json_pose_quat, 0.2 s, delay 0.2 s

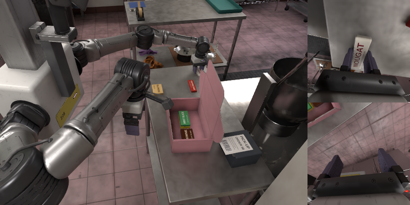R 413 -153 274, 0 0 -100, 0 -100 0, 94. L 648 523 14, -1 3 -100, -93 -36 0, 30. Base. Camera 530 -600 778, -10 72 -69, 99 14 0
{"right": {"position": [0.413, -0.153, 0.274], "rotation": [0.001, -1.000, -0.001, -0.002], "gripper": 0.094}, "left": {"position": [0.648, 0.523, 0.014], "rotation": [0.011, -0.825, 0.564, 0.014], "gripper": 0.030}, "base": [0.000, 0.000, 0.000]}

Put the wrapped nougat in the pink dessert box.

{"left": {"position": [0.648, 0.522, 0.074], "gripper": 0.029}}
